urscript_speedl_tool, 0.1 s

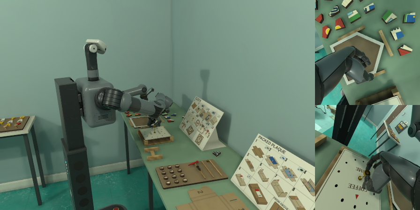R -40 744 1676, 0 100 1, -100 0 -5, 7, tips 17 29 107, 25 61 109, 6 45 65, -13 42 58. L -76 722 1951, 42 70 -58, 28 -70 -65, 29, tips 17 -24 124, 26 -69 125, 6 -70 125, -15 -70 121. Base. Camera 830, -1 32 95, 100 2 0

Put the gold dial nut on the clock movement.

speedl(in_tool([-0.007, 0.006, 0.024, 0.00, 0.00, 0.00]), a=5) # right
rq_move(245) # right
set_thumb([0.000, 0.000, 0.000]) # right
set_index([0.000, 0.000, 0.000]) # right
set_middle([0.000, 0.000, 0.000]) # right
set_ring([0.000, 0.000, 0.000]) # right
speedl(in_tool([0.000, 0.000, 0.000, 0.00, 0.00, 0.00]), a=5) # left
rq_move(179) # left
set_thumb([0.000, 0.000, 0.000]) # left
set_index([0.000, 0.000, 0.000]) # left
set_middle([0.000, 0.000, 0.000]) # left
set_ring([0.000, 0.000, 0.000]) # left
set_base([0.000, 0.000, 0.00])
